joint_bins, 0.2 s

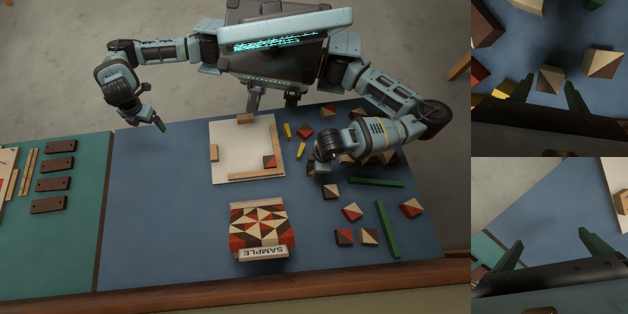R joints 143 67 -84 105 105 -112 41, 457 -382 171, -1 0 -100, 0 100 0, 110. L joints 133 58 -93 125 98 -92 -12, 426 250 45, 0 0 -100, 98 19 0, 61. Torso joints 312. Base. Camera 795 122 937, -35 -18 -92, -27 96 -9

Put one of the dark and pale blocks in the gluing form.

128 128 128 128 128 128 128 255 125 127 127 128 125 130 127 141 128 128 128 128
